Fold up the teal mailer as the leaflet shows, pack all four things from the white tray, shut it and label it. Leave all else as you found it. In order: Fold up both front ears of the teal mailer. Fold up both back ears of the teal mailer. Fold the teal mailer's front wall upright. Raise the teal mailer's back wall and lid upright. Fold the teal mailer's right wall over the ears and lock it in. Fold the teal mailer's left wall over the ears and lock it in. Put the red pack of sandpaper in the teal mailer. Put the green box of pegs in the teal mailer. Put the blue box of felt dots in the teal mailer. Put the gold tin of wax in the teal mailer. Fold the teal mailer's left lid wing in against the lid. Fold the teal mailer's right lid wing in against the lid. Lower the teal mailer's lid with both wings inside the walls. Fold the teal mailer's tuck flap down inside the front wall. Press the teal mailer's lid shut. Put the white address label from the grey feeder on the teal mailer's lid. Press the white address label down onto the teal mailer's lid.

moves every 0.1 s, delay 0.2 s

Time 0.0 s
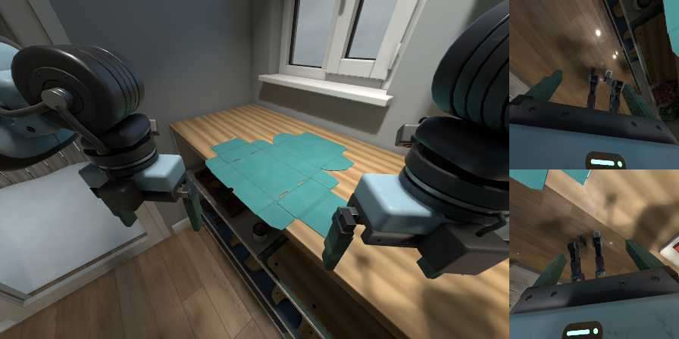C537 R540561273499600500600501495110e617518265 L464567293501600500600499494110e389525276 E504537

hold
R500498500e498503503 L500498500
R500494500e498507507 L500494500e501506504
R500488500e497507509 L500488500e503508507
R500483500e496502509 L500483500e504503506
R500478499501500500500e495496507 L500477500501500500500e504495504
R500474499e494492506 L500473500e505491503
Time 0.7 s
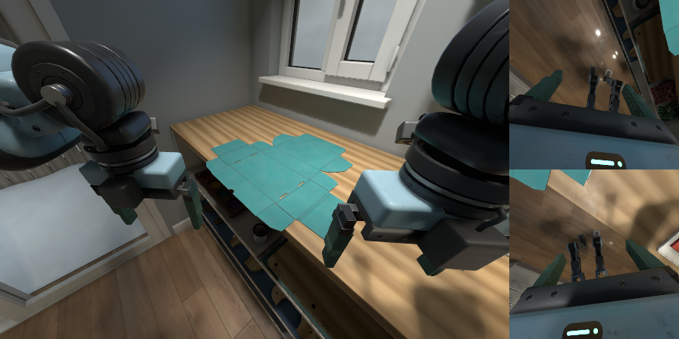C537 R541560274499600500600501494110e616524268 L464566293501600500600499494110e389530279 E504537

R500471499e493489505 L500471500e505488503
R500475500e495487503 L500475500e504486501
R500477500e496485501 L500477500e503484499
R500477500e496484500 L500477499501500500500e503483499
R500479500501500499500e496485500 L500479499e503485498
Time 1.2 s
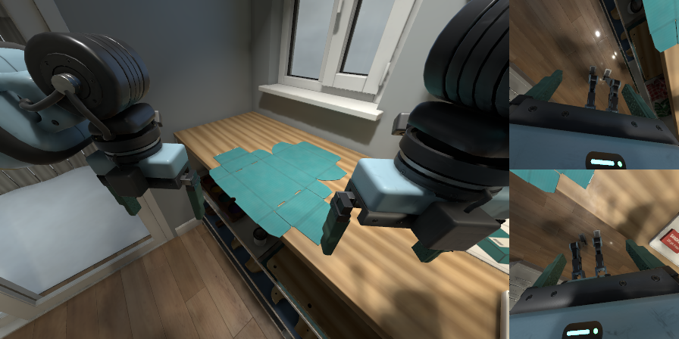C537 R541559277499600501600501494110e614532275 L464565297501600501600499494110e392538284 E504537

R500479499e496485499 L500479500e503484498
R499481500e498485497 L500481500e502483497
R500482500e498486496 L500481500e502484496
R500478500e498483495 L500477500e503481495
R500478499e498482493 L500478499e502480494
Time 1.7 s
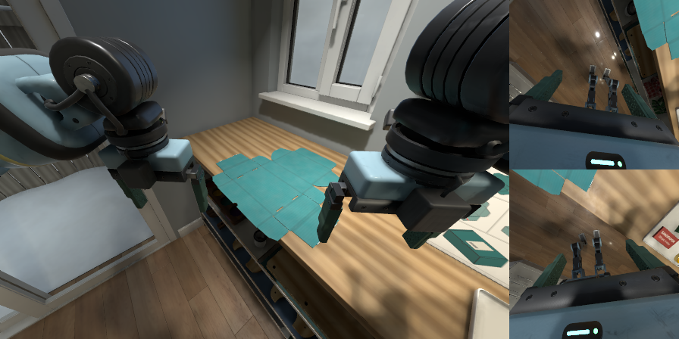C537 R541560282500600502600500494110e612536279 L464565302501600502600499494110e393541288 E504537

R500479499e498483492 L500479499e502481493
R500479500e498483491 L500479500e503481492
R500479500e498483489 L500479500501500500500e503480490
R500482500e498485488 L500482500e503482489
R500485501e498487487 L500486500499500500500e503484488
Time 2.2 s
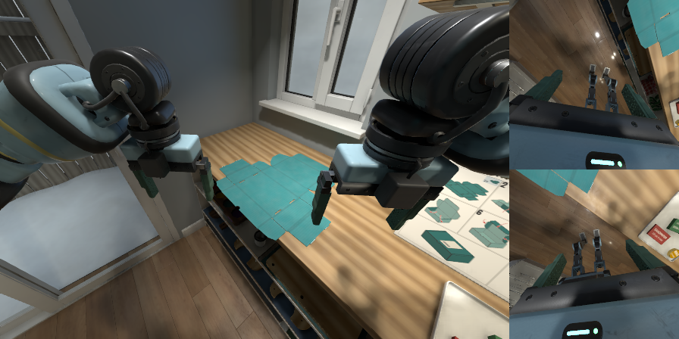C537 R542562292500600502600501494110e612541285 L465568311501600502600499494110e395546294 E504537

R500491501499499500500e498492487 L500492501e504489488
R500497502e497500492 L500498502499500500500e504497493
R500502502499500500500e498505498 L500503502499500500500e503503499
hold
hold
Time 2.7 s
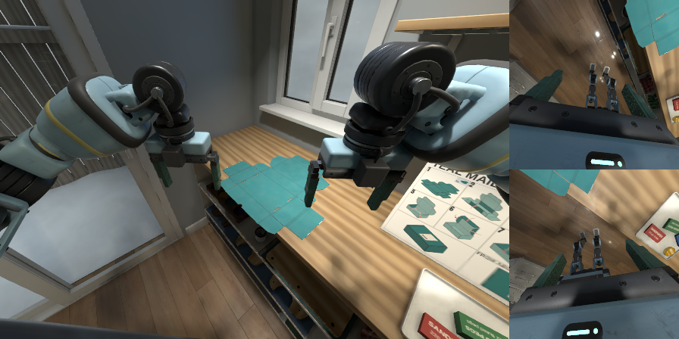C537 R542567304499600501600501495110e611546291 L465573324501600501600499494110e398549300 E504537

L500495499501500500500
R500498499500500500500
B500501498
B502504491
B504509481
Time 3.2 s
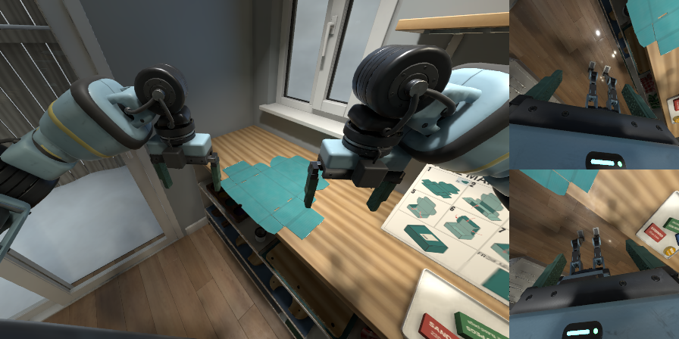C537 R542567304499600500600501495110e611547291 L465573323501600500600499494110e398549300 E504537

R499499500 B507514471
B509519461
B511524452
B513527444
B515530437
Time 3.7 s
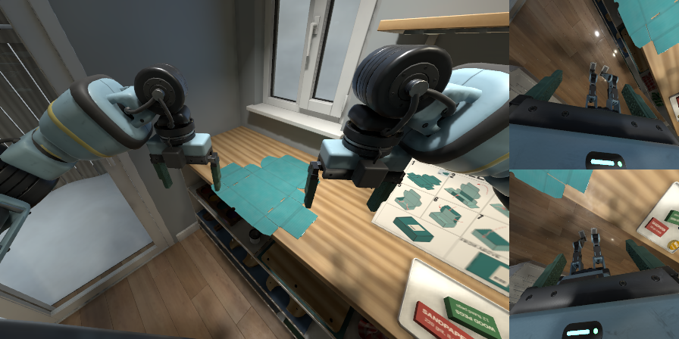C537 R542567304499600500600501495110e610547292 L465573323500600500600500494110e398549297 E504537

B516532432
B517534428
B518535425
B518536424
B518535426
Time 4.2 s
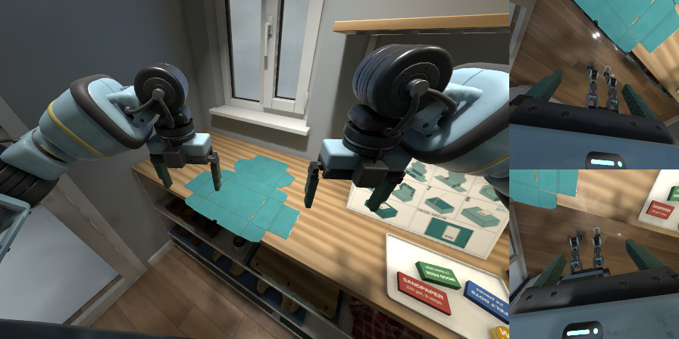C537 R542567304499600500600501495110e610547293 L465573323501600500600499494110e398549296 E504537

B517534428
B516532431
B515530436
B514528443
B512524451
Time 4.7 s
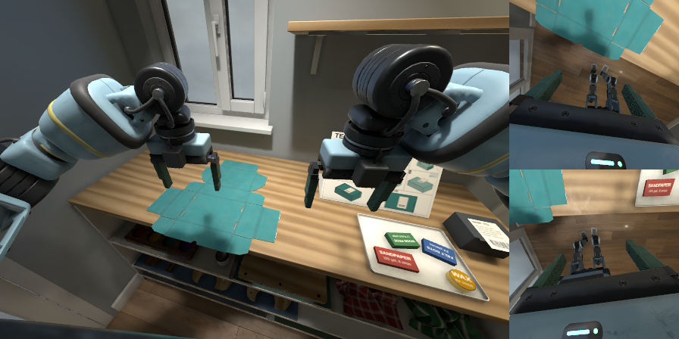C537 R542567304499600500600501495110e611547292 L465573323501600500600499494110e398549296 E504537

B509519459
B507515468
B504510478
B502505489
hold
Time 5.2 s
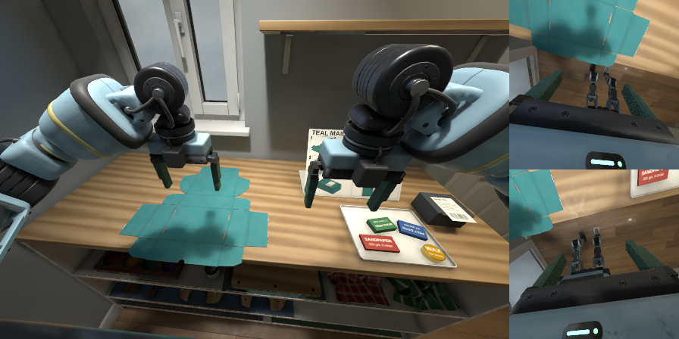C537 R542567304499600500600501495110e611547291 L465573323501600500600499494110e398549299 E504537

hold
hold
hold
hold
E500502
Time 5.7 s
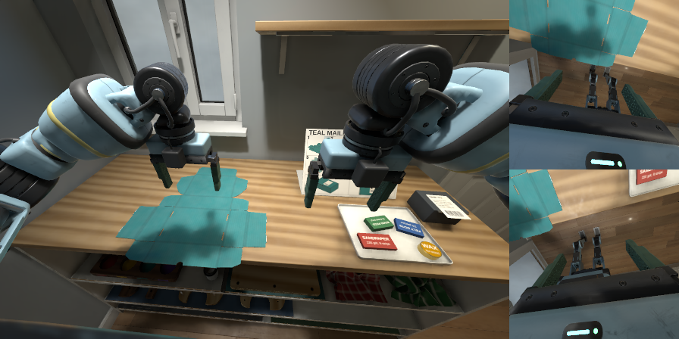C537 R542567304499600500600501495110e610547290 L465573323501600500600499494110e398549300 E504537

E501512
E503524
E503527
hold
hold
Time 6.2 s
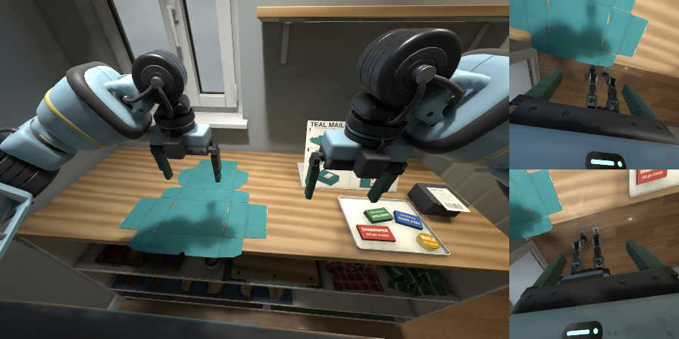C541 R543566304499600500600501494110e611545290 L466571324501600500600499494110e398548301 E505540

hold
hold
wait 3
R490511485489506508460e509500494 L496512494493491494460e485500491
R481520470477513516460e518503488 L493524489485483488460e470501482
R477518464472517518460e518514488 L491527486482478486460e468509479
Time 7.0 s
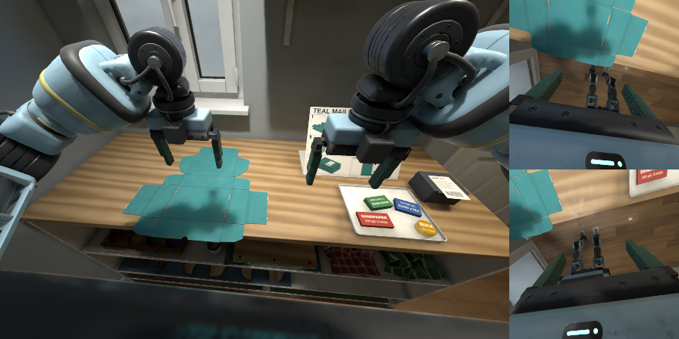C543 R543565304499600500600501493110e611544290 L467570324501600500600499493110e399547302 E505543

R475511465470519518460e514524490 L492523486482477486460e472517479
R475504467469520516460e512527490 L494519487482476487460e474519478
R476498471467521514460e510531490 L495517488481475488460
R477491476466522513460e509531489 L495513489481475488460
R478487482466522511467 L495510491481475489465
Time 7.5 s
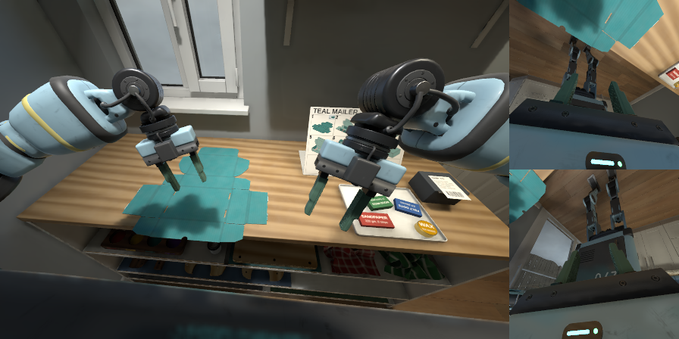C543 R532572286465584458590517459047e619552284 L463582318529593476592480535049e384552291 E505543

R481485489468521508500 L495507494483476490500
R484484496470519507500 L496505497484478492500
R484483503468520506500 L495503499483477491500
R485483509465521505500 L494502501482474491500
R487484513466519504500 L493501503482475492500
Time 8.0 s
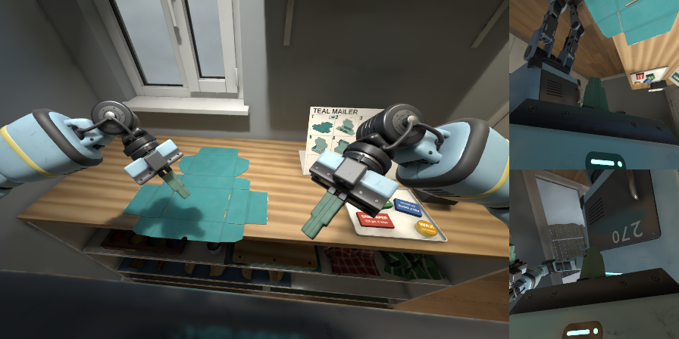C543 R521565278433542439565493424000e624565278 L460587314559574468562484577000e373559278 E505543

R489487516469518504500e507509487 L494500505483477492500
R491490523467519503500e507507487 L492499508483476492500
R492492529464520502500 L490498511482474491500
R493497534461520502500 L487499513480473491500
R495500536462518502500 L486497515481473491500
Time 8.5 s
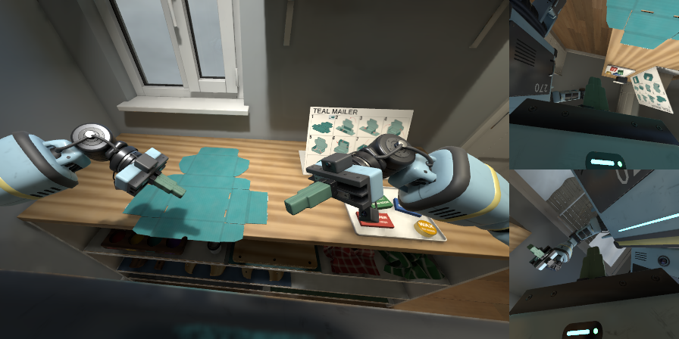C543 R514557286411502454538446425000e628572272 L457588316582553481519507598000e365560265 E505543

R498505535466516501500 L485497516483475492500
R500509534469515501500 L485498516484477492500
R501514535468515501500 L482498518483477491500
R502519538465516501500 L478499520482474490500
R503524538464517500500 L475499522481473490500
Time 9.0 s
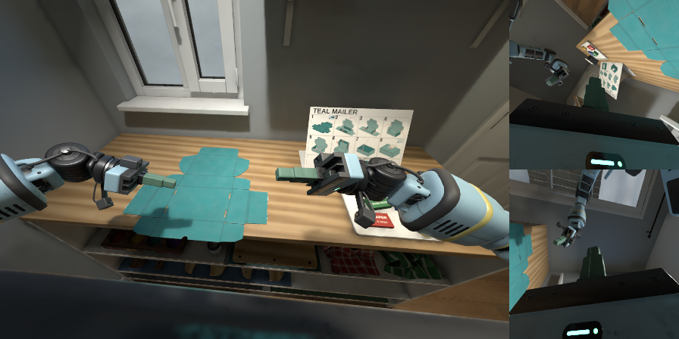C543 R512558305402481492520408467000e630576267 L449587324593536508476541588000e360557252 E505543

R504529536464516500500 L473499522481473490500
R505532533464516501500 L471500522482474489500
R505535530465516501500 L470501521482474488500
R504541528464517501500 L465502522480471486500
R504545526463518501500 L461503523480469485500
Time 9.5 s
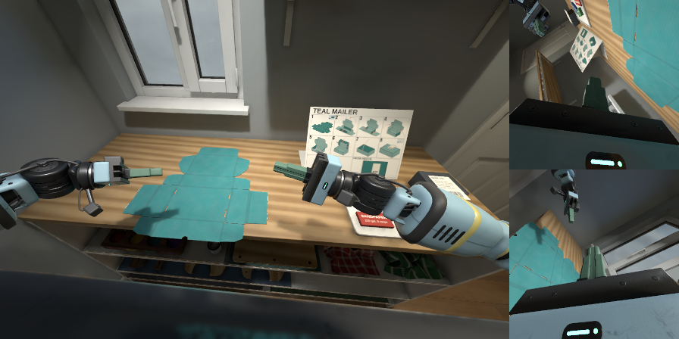C543 R513572325406489532520406528000e630577265 L435586336586526543453573550000e358552243 E505543

R504546521465517500500e492506507 L461504521481471485500
R503542516469515500500 L464505517483473486500
R502542512469516500500 L463506515483472485500
R500543509468518500500 L461508513482471483500
R498542506469519499500 L460510511481470481500
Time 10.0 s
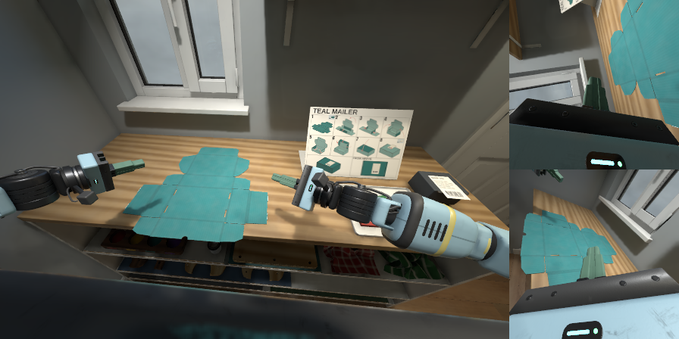C543 R515595337420519556536441572000e627580269 L414588347562527574465594495000e357548237 E505543

R497537503471519499500 L462512509482471481500
R495534500473519499500 L466514506483471481500
R493529498476519498500e475511516 L470515502483472480500
R491523496478520497500 L474516498483472480500
R490519494479521497500 L477518495482472480500
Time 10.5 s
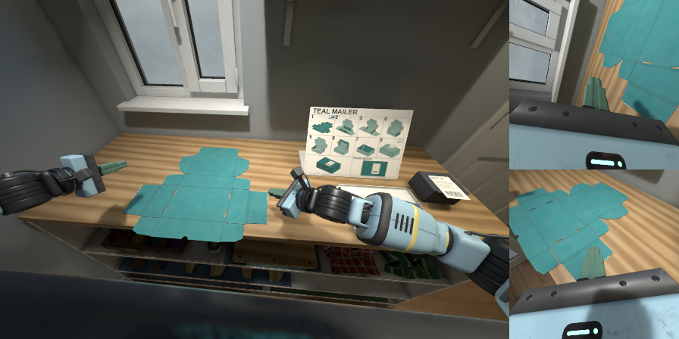C543 R514616340440554560563485576000e617588274 L394594352527539588513589457000e357546234 E505543

R487514491480522497500 L483521491481471479500
R486509489481523496500 L487523487480471477500
R485503488484523496500 L493522484481472478500
R485498487487522495500e460498519 L499521482481474481500
R484492483488523495500e459491521 L506520477479475481500
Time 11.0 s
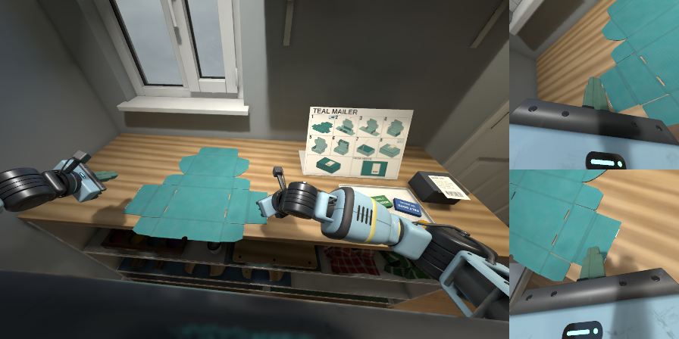C543 R507626336466579552588506548000e598594283 L383605348503562578570555454000e357547235 E505543

R483486480489525494500 L512519473477475480500
R484482478491524494500e454491515 L516517470477476482500
R486481479493521494500e462484514 L517514472479480485500
R493489487496513496500e479486509 L511507483487489491500
L504502494495496497500
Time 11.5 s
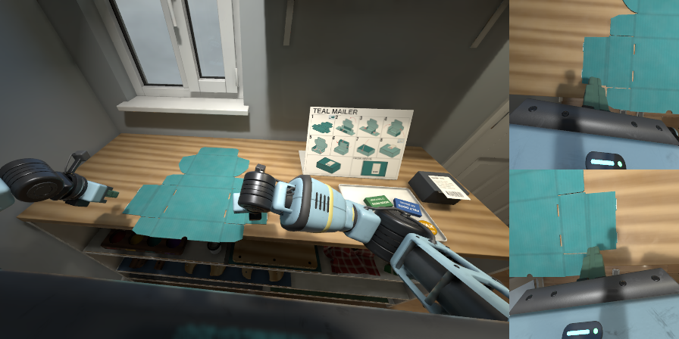C543 R498620325495591541600503504000e575591292 L387616334500588548598509483000e357549239 E505543

hold
R500500500
R500503500 L500503501
R502521500e509499500 L499521501
R505541500e513505497 L498541500
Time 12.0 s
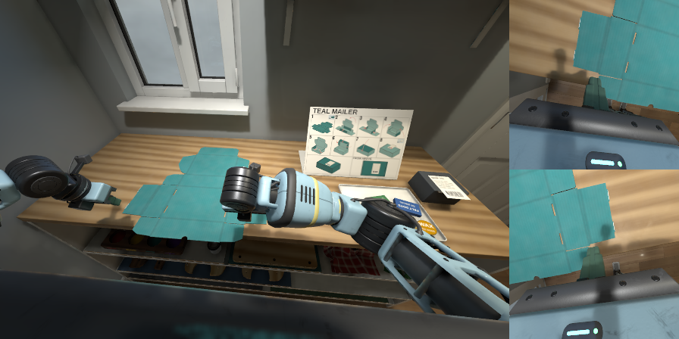C543 R497618322503593537600500493000e569587295 L390617330503593537600500493000e357550240 E505543

R506551501e510515492 L498550500
R503548501e505519489 L499547500
R501533500e502513492 L500533500
R500517500 L501517500
R500510500 L501510499
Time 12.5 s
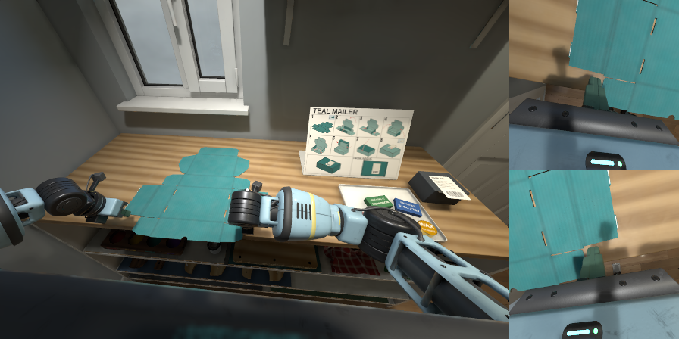C543 R498637322503593537600499493000e573592292 L389637330503593537600500493000e358555245 E505543

R500509500 L501509499
R499506500 L500506500
hold
hold
R491503501 L505502501
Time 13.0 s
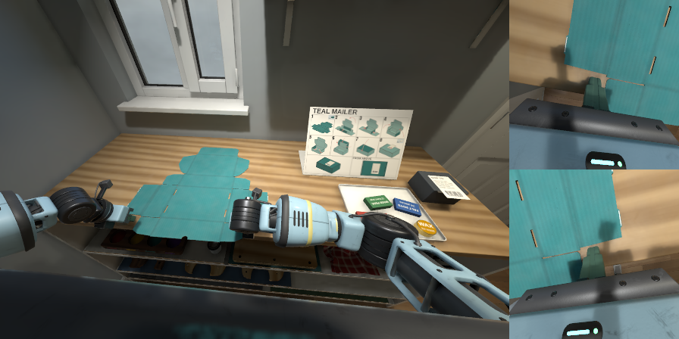C543 R498643323503592538600500493000e573594291 L390643330503593538600500493000e359558247 E505543

R484502502 L510501502
R485501502 L511501502
R491501502
hold
hold
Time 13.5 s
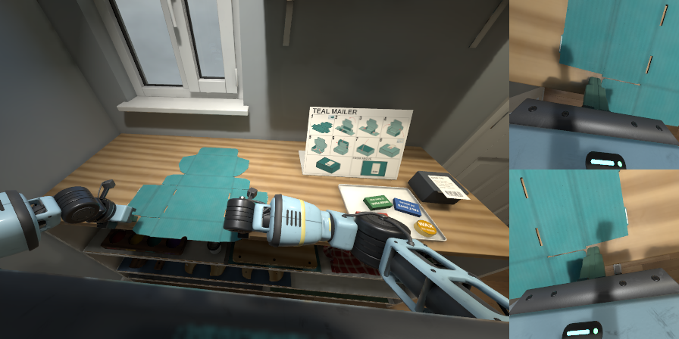C543 R495642323504593537600499493000e569594291 L392643330502593537600501493000e359559248 E505543

L502493501500500496500
L502486501500500492500
L503482501499500489500
L505480500499500487500
L509480500499500487500
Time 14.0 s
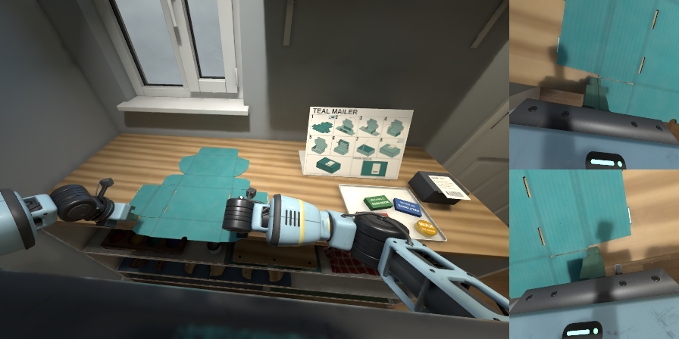C543 R494642322503593537600499493000e569594291 L393640330508593537600495493000e359557246 E505543

L513483499499500489500
L518490499499501493500
L522497499
L527501498500500499500
R499501501 L530503497
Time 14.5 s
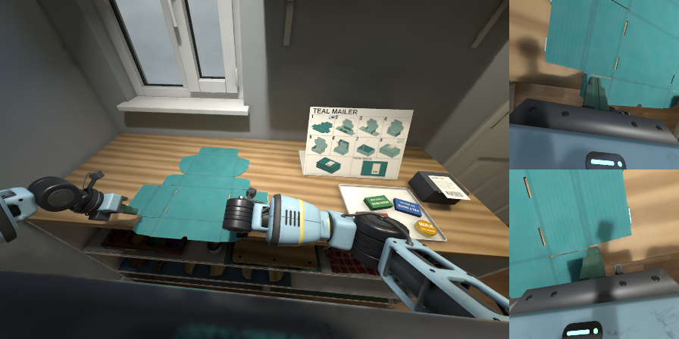C543 R494643323503593537600499493000e569594291 L399631330526590536596475493000e358554243 E505543

L531507497
L529511498
L525516498
L519518499
L512518499
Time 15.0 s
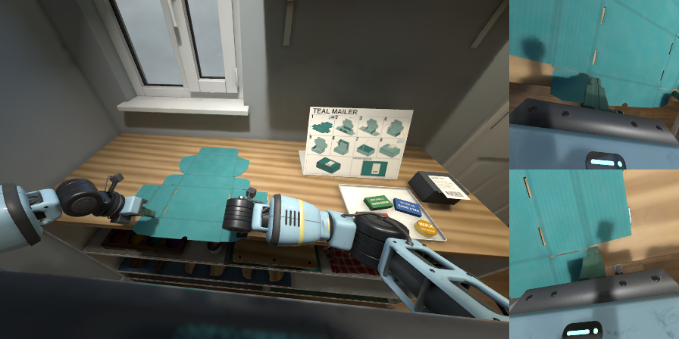C543 R494643323503593537600499493000e569594291 L415633329527589536596474493000e359559249 E505543

L505516500
R498501501 L502510500
R497501501
hold
hold
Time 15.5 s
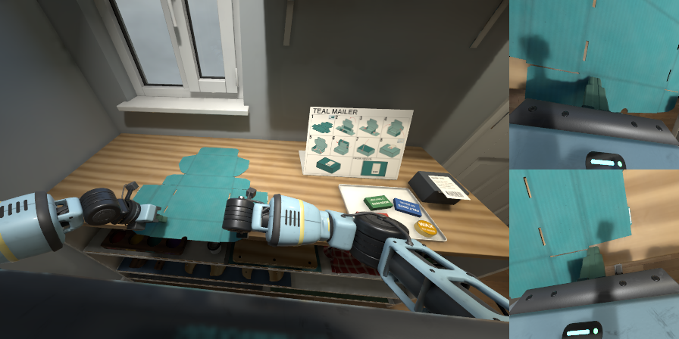C543 R494643323503593537600499493000e569594291 L421642328527589536596474493000e361564253 E505543

hold
L480494502500500505500
L460488504501500510500
L451490505501500511500
L450497505501500511500
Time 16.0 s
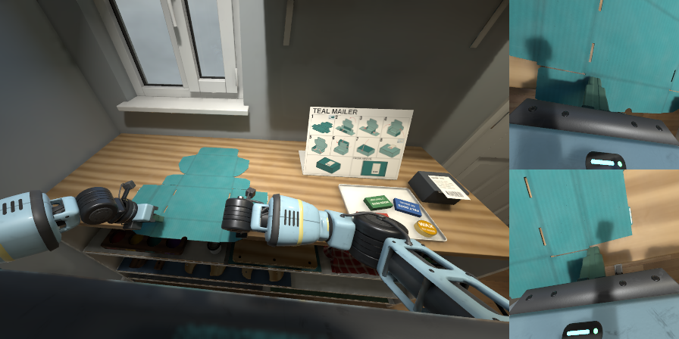C543 R493643323503593537600499493000e568594291 L415640329522591536598479493000e360563252 E505543

L449500505501500512500
L454502504501500511500
L471507503500500507500
L490513501
L500513500
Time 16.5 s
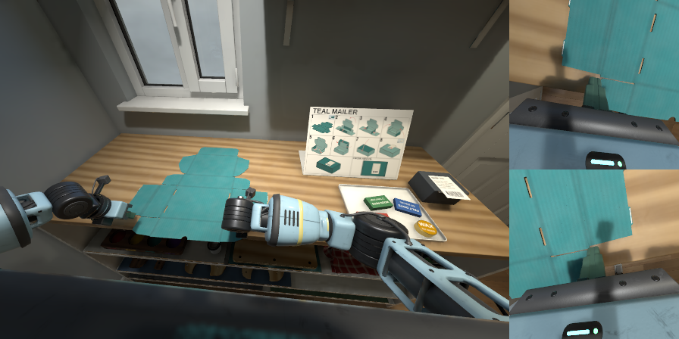C543 R493643323503593537600499493000e568594291 L390639331504593537600499493000e358557246 E505543

L502509500
L504504500
L507501500
R498501501 L511501500
R497501501 L512501500
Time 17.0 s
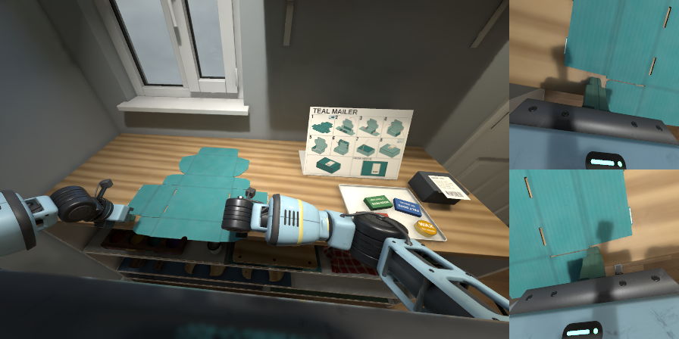C543 R493643323503593537600499493000e568594291 L390643331503593537600500493000e359558247 E505543

L507501500
hold
hold
R496501501 L503501500
L504501500
R496501501
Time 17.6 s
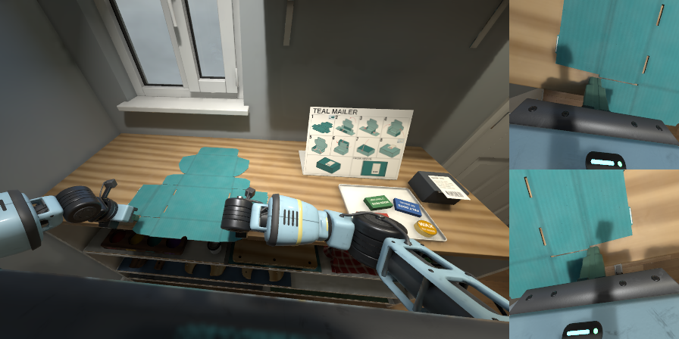C543 R493643323504593537600499493000e568594291 L393643331502593537600500493000e359559248 E505543

hold
L504501500
hold
L504500500500500498500
L503494500500500495500
L503486500500500491500
L505481500499501488500
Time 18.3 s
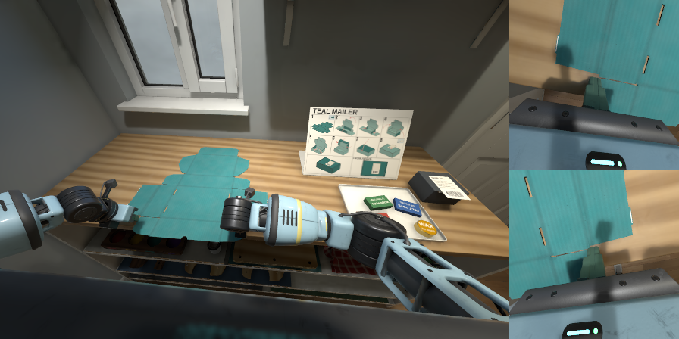C543 R493643323504593537600499493000e567594291 L393643330502593537600501493000e359559248 E505543

L508480500499501486500
L512480500499500486500
L516482500499500488500
L521489499499500492500
L525497499
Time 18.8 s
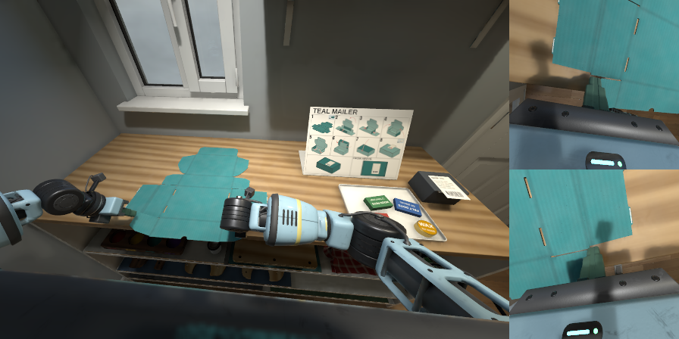C543 R493643323504593537600499493000e567594291 L395634330520591536598481493000e358554244 E505543

L529503499
L531503498
L530506497
L530511497
L526517498
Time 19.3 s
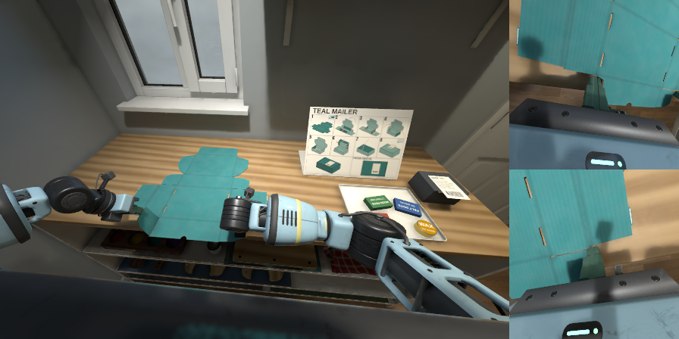C543 R493643323504593537600499493000e567594291 L409631329526590536596475493000e358556246 E505543

L520518499
L511518499
L505516500
R497501500 L501510500
R496501501 L500504500
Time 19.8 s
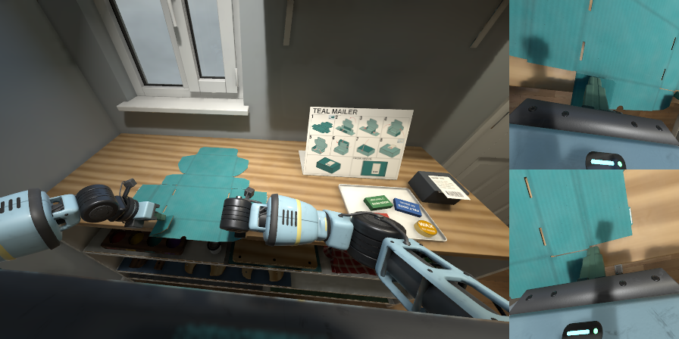C543 R493643323503593537600499493000e567594291 L421639328526590536596474493000e361564252 E505543

hold
hold
R497494500500500505500
R496487500501500509500
R494481501501500512500
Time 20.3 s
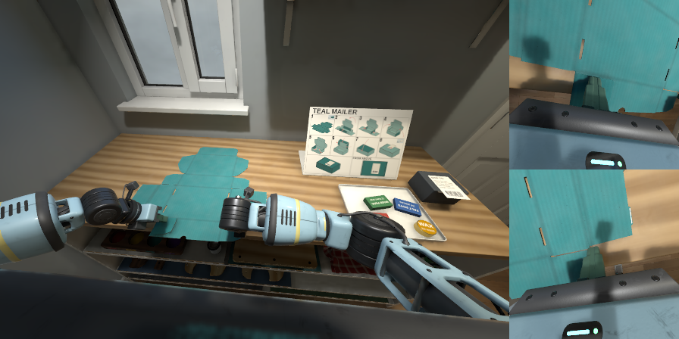C543 R492643323504593537600499493000e567594291 L421641329526590536596475493000e361565253 E505543

R491479501501500514500
R487479501501499514500e511498499
R484482501501499512500e505498500
R478489501501500508500e492499502
R474497501
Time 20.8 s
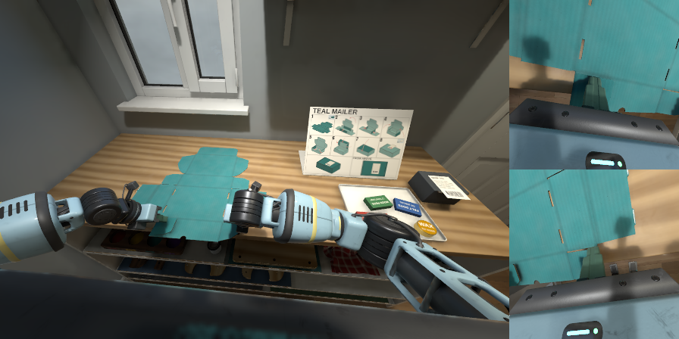C543 R490634324485591539598519493000e573595290 L421641329526590536596475493000e361565252 E505543

R470500503
R469502504
R469507503
R471512503
R474518503
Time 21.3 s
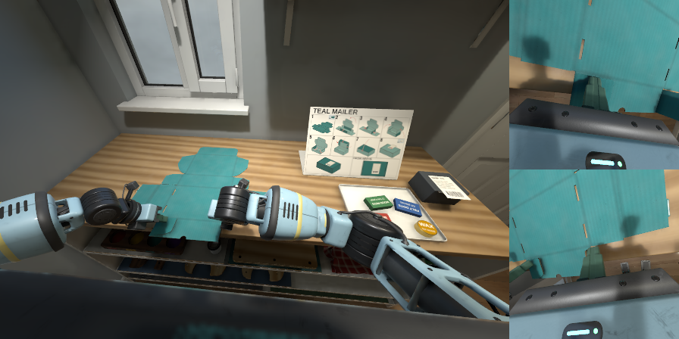C543 R476631324479590539596526493000e563594291 L421641328526590536596475493000e361565252 E505543

R480517503
R488518502
R494516501e495502497
R498510501
hold
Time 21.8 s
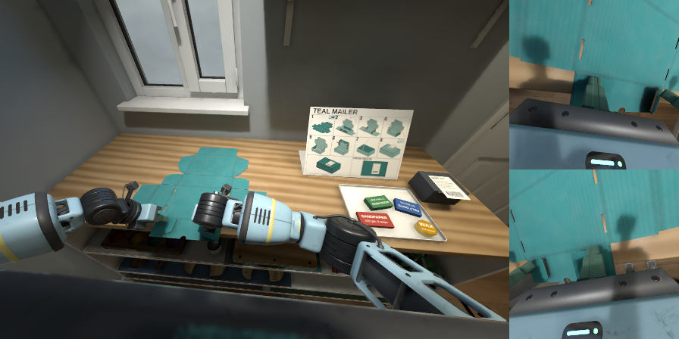C543 R464639325479590539596526493000e552596289 L421641328526590536596474493000e361565252 E505543

R500504500
hold
hold
R513504499 L514503498
R526504497 L527503497
R534504496 L534503496e508512516
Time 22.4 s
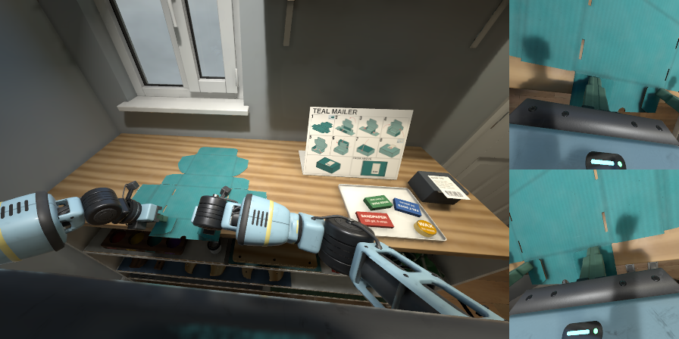C543 R464641325479589539596526493000e551596289 L421641329526590536597475493000e361565253 E505543

R534504496 L535503496
R533504497 L534503496
R533504497e532501498 L533503496
R533504497 L533503495
R533504496 L534503496
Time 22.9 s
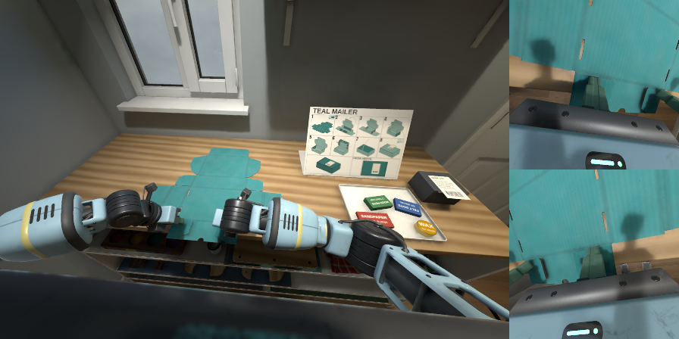C543 R481641323478589540596526493000e567598288 L438641327526590536597475494000e365571260 E505543

R533504496 L534503496
R533504496499499499500 L534503496
R533504496 L534503495
R531504496499500500500e530497492 L532503496
R524504497 L524503497
